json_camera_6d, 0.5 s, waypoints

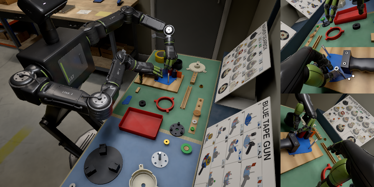R 58 -89 1039, 32 64 70, 93 -37 -9, 96, tips 15 -12 123, 21 106 124, 4 106 125, -13 107 122, -28 104 102. L 165 -171 1188, -13 79 60, -22 -61 76, 3, tips 15 -38 124, 24 -56 125, 6 -55 124, -10 -43 56, -22 -42 51. Base. Camera 799, -7 -71 -70
{"right": {"position": [0.058, -0.089, 1.039], "rotation": [-0.199, -0.673, 0.712, 0.927, -0.365, -0.086], "gripper": 0.096, "thumb": [0.015, -0.012, 0.123], "index": [0.021, 0.106, 0.124], "middle": [0.004, 0.106, 0.125], "ring": [-0.013, 0.107, 0.122], "little": [-0.028, 0.104, 0.102]}, "left": {"position": [0.165, -0.171, 1.188], "rotation": [-0.967, 0.035, -0.252, -0.220, -0.611, 0.760], "gripper": 0.003, "thumb": [0.015, -0.038, 0.124], "index": [0.024, -0.056, 0.125], "middle": [0.006, -0.055, 0.124], "ring": [-0.010, -0.043, 0.056], "little": [-0.022, -0.042, 0.051]}, "base": [0.000, 0.000, 0.000]}

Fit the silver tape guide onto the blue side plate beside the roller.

{"right": {"position": [0.059, -0.089, 1.038], "rotation": [-0.194, -0.675, 0.712, 0.927, -0.364, -0.092], "gripper": 0.096, "thumb": [0.015, -0.012, 0.123], "index": [0.021, 0.106, 0.124], "middle": [0.004, 0.106, 0.125], "ring": [-0.013, 0.107, 0.122], "little": [-0.028, 0.104, 0.102]}, "left": {"position": [0.159, -0.167, 1.186], "rotation": [-0.969, 0.030, -0.244, -0.211, -0.612, 0.763], "gripper": 0.005, "thumb": [0.015, -0.038, 0.124], "index": [0.024, -0.056, 0.125], "middle": [0.006, -0.058, 0.126], "ring": [-0.010, -0.042, 0.058], "little": [-0.022, -0.041, 0.052]}, "base": [0.000, 0.000, 0.000]}
